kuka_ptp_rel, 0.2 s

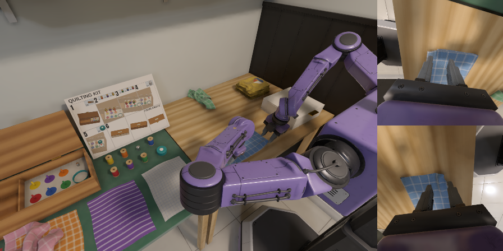R joints 115 17 58 125 -74 -70 34, 353 -20 50, 17 0 -98, -98 0 -17, 36. L joints 112 72 53 141 -84 -85 5, 366 230 50, 17 0 -98, 98 0 17, 36. Torso joints 689. Base. Camera 11 646 717, 63 -39 -67, -54 -84 -2

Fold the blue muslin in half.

R: PTP_REL {A1 1.22, A2 2.45, A3 3.20, A4 -1.92, A5 9.54, A6 -3.77, A7 -5.45}
L: PTP_REL {A1 4.05, A2 -0.78, A3 2.09, A4 -1.79, A5 11.50, A6 -4.80, A7 -1.32}
